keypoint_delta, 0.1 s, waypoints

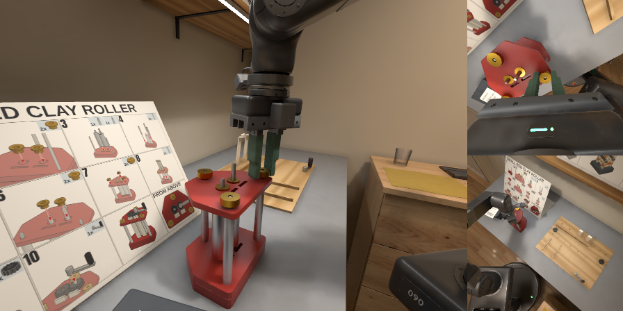R 54 122 345, 0 100 0, 84 0 55, 23. Base. Camera 291, 1 28 96, 100 -4 0

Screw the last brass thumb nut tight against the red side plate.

R501500499517501518484501481 B500500501
